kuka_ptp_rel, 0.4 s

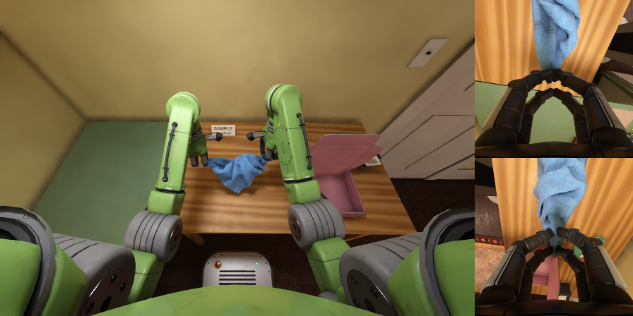R joints -11 -18 91 46 105 165 105, 478 -118 244, 0 0 -100, 98 19 0, 0, tips 17 -4 147, 18 10 146, -18 7 148, -18 -7 148. L joints -9 -27 94 51 74 -164 92, 456 136 237, 0 0 -100, -99 -16 0, 0, tips 19 7 148, 18 -9 147, -18 -5 147, -18 4 147. Torso joints 773. Base. Head 0 57. Camera 103 0 806, 54 0 -84, 0 -100 0

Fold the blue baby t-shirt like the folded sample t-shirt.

R: PTP_REL {A1 2.55, A2 -0.01, A3 -1.24, A4 1.16, A5 0.01, A6 0.03, A7 2.97}
L: PTP_REL {A1 2.72, A2 4.03, A3 -2.73, A4 -1.13, A5 1.31, A6 -1.34, A7 -6.20}
